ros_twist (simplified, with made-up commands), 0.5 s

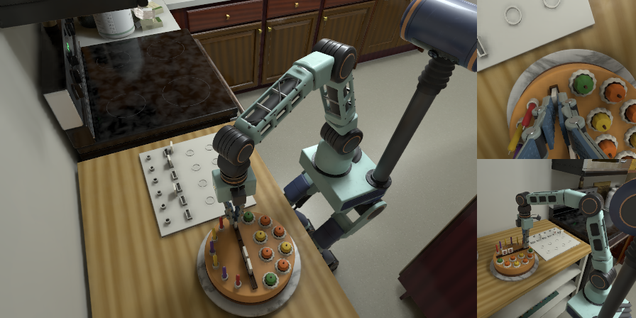R 495 157 1005, 0 1 -100, -99 12 0, 7. Base. Camera 672 581 1759, -27 -61 -75, -92 39 1

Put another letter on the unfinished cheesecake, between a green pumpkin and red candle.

twist: {linear: {x: 0.000, y: 0.000, z: -0.009}, angular: {x: 0.00, y: -0.01, z: 0.00}}
gripper: {position: 0.006}
cmd_vel: {linear: {x: 0.000, y: 0.000}, angular: {z: 0.000}}
